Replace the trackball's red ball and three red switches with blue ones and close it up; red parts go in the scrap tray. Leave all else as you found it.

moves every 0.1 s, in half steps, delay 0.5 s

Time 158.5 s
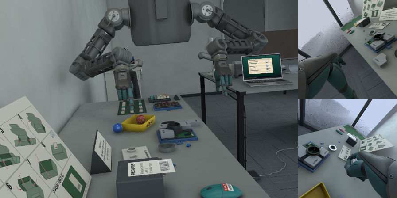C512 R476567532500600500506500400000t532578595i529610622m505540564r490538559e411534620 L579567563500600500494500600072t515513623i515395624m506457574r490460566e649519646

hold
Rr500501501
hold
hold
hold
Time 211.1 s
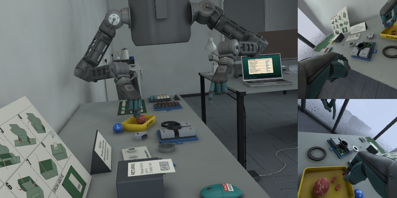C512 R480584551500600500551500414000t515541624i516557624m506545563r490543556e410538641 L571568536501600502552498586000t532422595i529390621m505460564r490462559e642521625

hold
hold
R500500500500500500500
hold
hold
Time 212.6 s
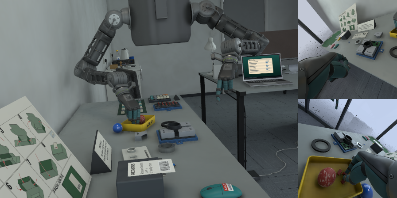C512 R479593551500600500553500415000t515540624i516559624m506545563r490543556e411538643 L576567537500600500543500590000t532422595i529390621m505460564r490462559e644520629

R500486500t500499500
R501470502t500495500i499500500m500500502r500499503
R506452506i499502501m500500504r500498506
R520442515i499503501m500497506r500497507
R544444530t500498501m500499507r500499506
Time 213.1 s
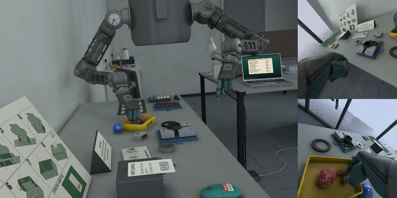C512 R479593551500600500553500415001t515536624i516560624m506545563r490543556e411538643 L576567537500600500543500590000t532422595i529390621m505460564r490462559e644520629

R561454541i500502500r500500504
R563466544r500500503
R554472538m500500502
R541480528m500500502
R527488518m500500502
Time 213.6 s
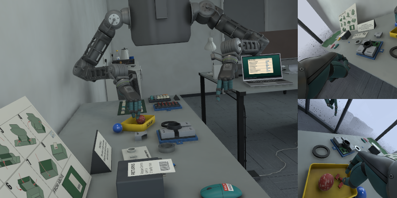C512 R482583553500600500553500415006t515532624i515562625m507543568r490540562e410537642 L576567537499600500543500590000t532422595i529390621m505460564r490462559e644520629

R513494508m500501502
hold
hold
hold
hold
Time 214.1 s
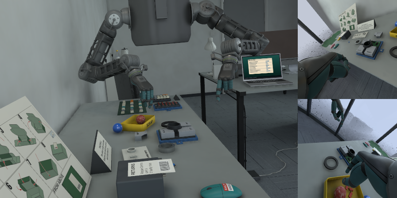C512 R496575563500600500553500415008t515531625i515563625m507543572r490540566e416542643 L576567537500600500543500590000t532422595i529390621m505460564r490462559e644520629

hold
R501500497
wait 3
B500500498
B500500492
B500500482
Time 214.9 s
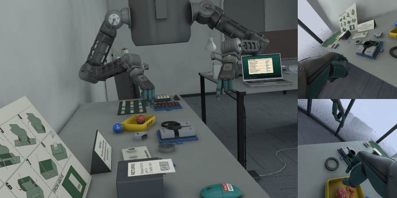C512 R497575563500600500553500415008t515531625i515563625m507544574r490540566e417543643 L576567537500600500543500590000t532422595i529390621m505460564r490462559e644520629

B500500470
B500500459
B500500449
B499500440
B499500433
B500500427
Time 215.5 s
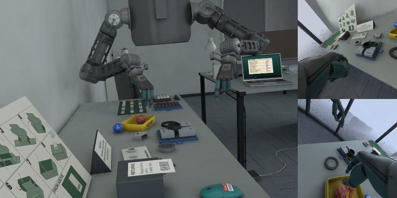C512 R495575563500600500551500414008t515531625i515563625m507544574r490540566e417543645 L573567536500600500545500589000t532422595i529390621m505460564r490462559e643520626

B500500422
R499500498 L500500500 B500500419
B499500417
B499499417
B500499419
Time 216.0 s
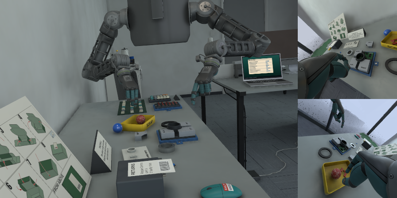C512 R477575570500600500533500406008t515531625i515563625m507544574r490540566e416543665 L549567528500600500561500579000t532422595i529390621m505460564r490462559e635520604

B500500423
B500500428
B500500435
B499500443
B499500451
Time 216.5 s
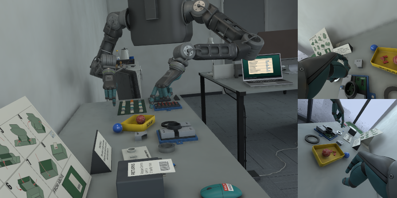C512 R453575587500600500505500400008t515531625i515563625m507544574r490540566e422543695 L509567526500600500582500558000t532422595i529390621m505460564r490462559e614520573

B500500461
B501500472
B500500483
hold
hold
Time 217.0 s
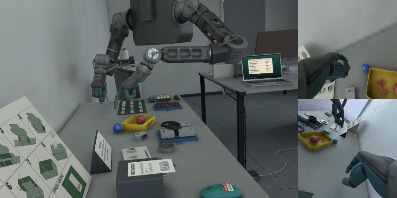C512 R436575606500600500480500402008t515531625i515563625m507544574r490540566e434543719 L476567533500600500593500536000t532422595i529390621m505460564r490462559e589520552

hold
hold
hold
hold
hold
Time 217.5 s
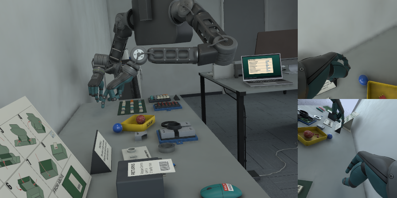C512 R432575614500600500471500404008t515531625i515563625m507544574r490540566e440543727 L465567538500600500596500527000t532422595i529390621m505460564r490462559e579520547

hold
Lt500503504i498500500
Lt499521520i495501501m500499502
Lt493550531i490502502m501499505r500499503
Lt488575526i491504502m501499507r500499505
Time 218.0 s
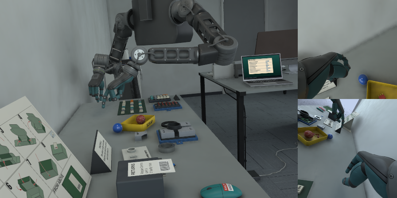C512 R432575614500600500471500404008t515531625i515563625m507544574r490540566e440543726 L465567538500600500596500527000t532422595i529390621m505460564r490462559e579520547

Lt486567511i492504501m501497508r500498506
Lt488546498i495503501m500497506
Lt493522495r500499503
Li499500500
hold
hold
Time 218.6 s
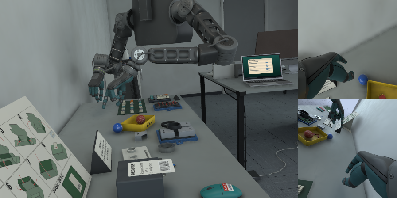C512 R432575614500600500471500404008t515531625i515563625m507544574r490540566e440543726 L465567538500600500596500527025t527465625i520392623m506459568r490461561e579520547

hold
hold
L507504486500496500500t500485502i500516501
L518508469500494500500t500483499i500518498
L529514447500488500500t500484496i500516495
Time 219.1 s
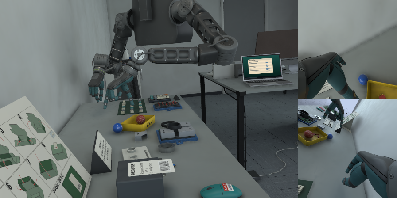C512 R432575614500600500471500404008t515531625i515563625m507544574r490540566e440543726 L465567538500600500596500527072t515512623i515395624m506456574r490460566e579520547

L538518431500484500500t500489490i501514483
L547522416500482500500t501488485i501511486
L551522411500480500500t501488487i501510490
L553524407500480500500t501488491i501508497
L550524406500480500500t499498498i500501499r500500499
L550524406500480500500t500495499i500503500r500500499
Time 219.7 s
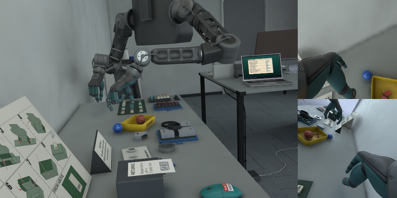C512 R432575614500600500471500404008t515531625i515563625m507544574r490540566e440543726 L469569530500600500594500533044t515494621i515414621m506456574r490460566e581518547

L551524408500478500500t500499499i500502499
L553524407499478498500t501496499i501505499m500500497r500499498
L551524408497480499500i500501500m500501500r500500501
L550524406498480501500t500499500i500502500r500500501
L551524408500478500500t500501500i500499500m500500502
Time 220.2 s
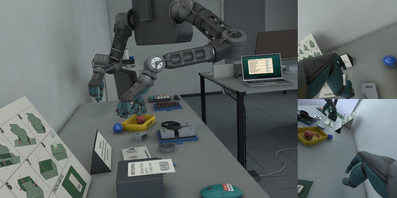C512 R432575614500600500471500404008t515531625i515563625m507544574r490540566e440543726 L481575506500600501587500549024t516480607i517427608m506456574r490460566e587514546

L551524408500478500500t500500501i500499500
L550524406500480500500t500500501
L550524406499480498500t500499500
L549522407499480498500
L546524414497480499500
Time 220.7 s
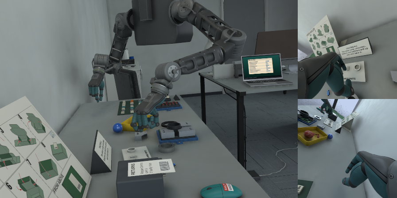C512 R432575614500600500471500404008t515531625i515563625m507544574r490540566e440543726 L495582481499600500576500565018t517477606i517431607m506457574r490460566e587513546

L540528427498482501500
L526532456
L509532482499496498500
L501524497
L500512500
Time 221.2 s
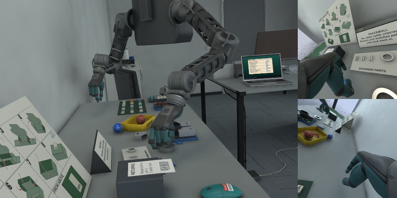C512 R432575614500600500471500404008t515531625i515563625m507544574r490540566e440543726 L508588457500600501563500578019t517476606i517429607m506456575r490460566e578515543

L502504499500500500500
hold
hold
L498500501
hold
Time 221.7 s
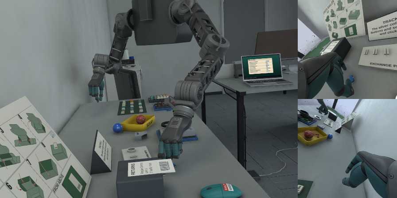C512 R432575614500600500471500404008t515531625i515563625m507544574r490540566e440543726 L512595449500600500558500582019t517476606i517429607m506456575r490460566e568517542

hold
L501502502
L501506502
L499510503500498500500
L499512503
L499512503
L501512502
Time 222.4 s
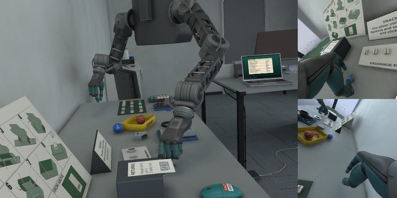C512 R432575614500600500471500404008t515531625i515563625m507544574r490540566e440543726 L512595449500600500558500582019t517476606i517429607m506456575r490460566e567517542

L499512503500498500500
L499512503
L499512503
L500512500
L499512498
